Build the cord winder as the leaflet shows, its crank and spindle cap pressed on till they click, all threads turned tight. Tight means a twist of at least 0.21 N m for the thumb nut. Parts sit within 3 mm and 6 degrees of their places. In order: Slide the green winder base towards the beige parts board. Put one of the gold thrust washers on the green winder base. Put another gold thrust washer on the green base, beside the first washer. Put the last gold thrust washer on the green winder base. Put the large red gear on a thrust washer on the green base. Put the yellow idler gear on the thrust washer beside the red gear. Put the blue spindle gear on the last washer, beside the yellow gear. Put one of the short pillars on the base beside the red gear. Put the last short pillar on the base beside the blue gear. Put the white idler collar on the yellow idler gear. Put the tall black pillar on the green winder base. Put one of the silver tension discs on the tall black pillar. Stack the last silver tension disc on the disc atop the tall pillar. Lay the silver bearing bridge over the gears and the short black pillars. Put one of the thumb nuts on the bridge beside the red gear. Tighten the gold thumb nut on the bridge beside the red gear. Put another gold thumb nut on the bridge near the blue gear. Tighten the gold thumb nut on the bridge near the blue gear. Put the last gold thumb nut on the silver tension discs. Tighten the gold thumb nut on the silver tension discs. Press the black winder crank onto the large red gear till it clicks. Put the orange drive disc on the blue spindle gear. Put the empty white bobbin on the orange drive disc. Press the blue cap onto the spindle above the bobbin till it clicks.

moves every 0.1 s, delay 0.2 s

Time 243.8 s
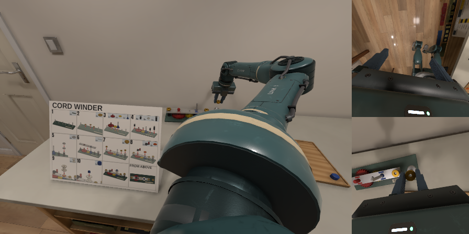C535 R566594429499595530600501499027e574529339 L407542193500600500542500591110e440498126 E434534

R501506501500499500500
hold
hold
hold
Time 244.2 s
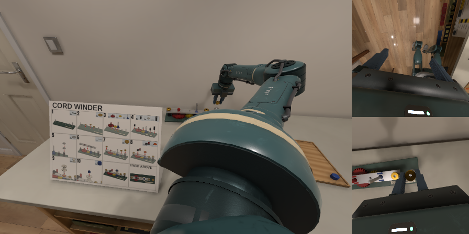C535 R566597430499595531600500502027e573531340 L407542193500600500542500591110e440498127 E434534

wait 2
R500503498
R500506496
R500505497
R501504499
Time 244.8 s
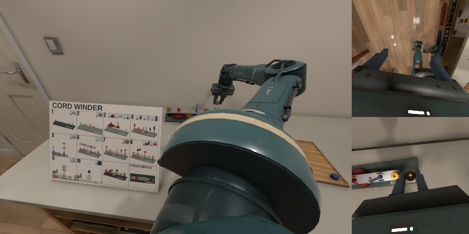C535 R566598429499595531600500502027e573531340 L407542193500600500542500591110e440498127 E434534

R500503500
R499504500
R500505500
R500505500
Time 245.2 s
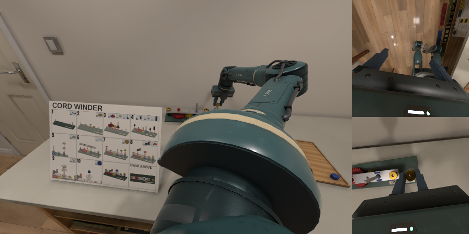C535 R567600429499595531600500502027e573531340 L407542193500600500542500591110e440498127 E434534

hold
hold
hold
R500501501500500500515
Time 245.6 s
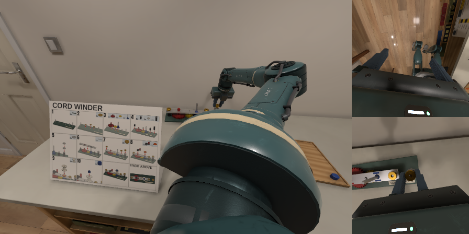C534 R567601429499595531600500502027e573531340 L407542193500600500542500591110e440498127 E434534

hold
hold
hold
R500497499
R500493499498499500500
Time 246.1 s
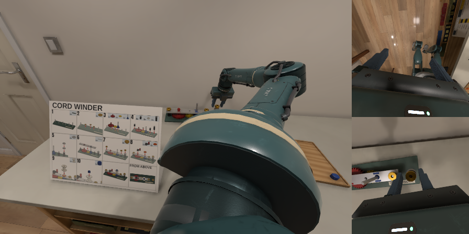C535 R567601429499595531600500502042e573531340 L407542193500600500542500591110e440498126 E434534

R500491500493495499500
R500492499485490498500
R500495498482485497500
R499498498483481497500
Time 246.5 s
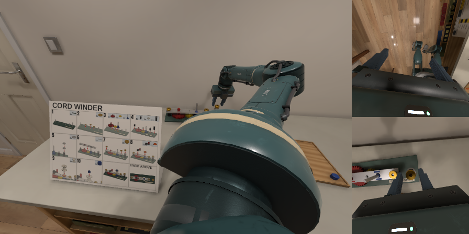C534 R567598429499597523600500508042e568533345 L407542193500600501542500591110e440498127 E434534

R500500498487476497500
R500503498494472498500
R501505499499469499500
R501506500500468500500
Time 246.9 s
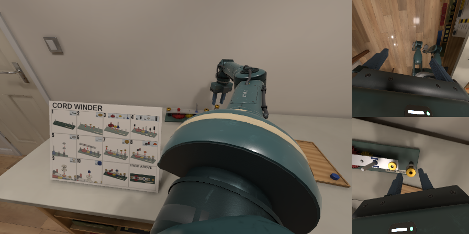C535 R566597428499600500590501545042e555540354 L407542193500600500542500591110e440498126 E434534

R500508500500470500500
R500508500501475500500
R501506500501483500500
R500503500500492500500
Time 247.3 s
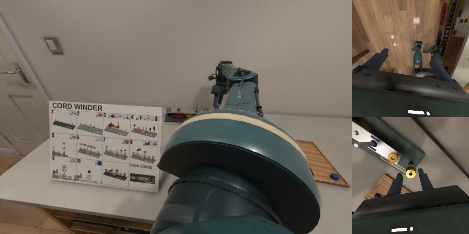C535 R566600428500600500561500579042e555540354 L407542193500600500542500591110e440498126 E434534

hold
hold
hold
R500499500501481500500
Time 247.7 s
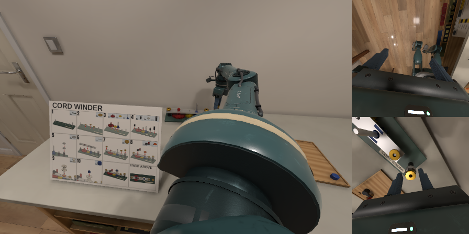C535 R566601428500600499555500583042e554541355 L407542193500600500542500591110e440498126 E434534

R500500500501461500500
R501500500500454500500
R500500500500453501500
R500500500501453501500
